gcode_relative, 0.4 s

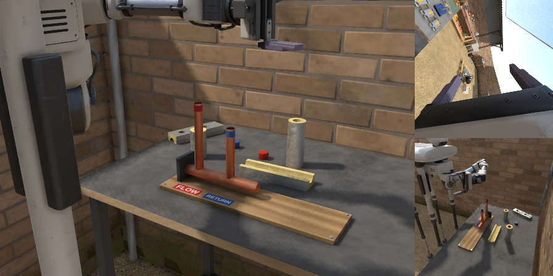R 522 -282 442, -38 -92 1, -1 1 100, 110. Base. Camera -143 -563 483, 77 53 -35, 56 -82 -2

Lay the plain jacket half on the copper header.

G91 G1 X76.1 Y-20.0 Z-18.2 A1.8 B11.2 C22.8 S110.0
